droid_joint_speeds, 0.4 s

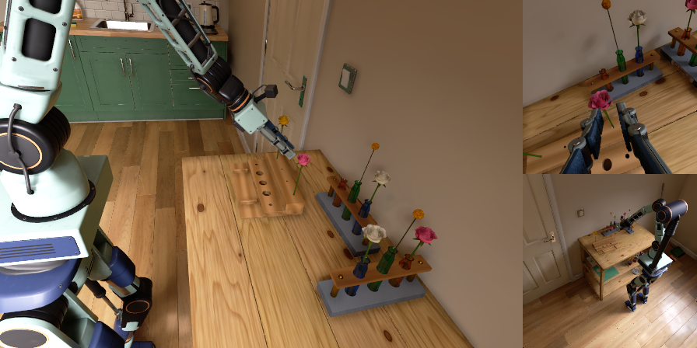R joints 0 17 24 127 75 -27 126, 572 115 1086, 72 -8 -69, -14 -99 -3, 24. Torso joints 428. Base. Camera 319 -539 1491, 22 78 -58, 97 -21 9

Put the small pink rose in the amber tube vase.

[-0.13, 0.51, 0.06, 0.06, -0.76, -0.69, 0.99, 0.83, 0.000, 0.000, 0.000, 0.000]
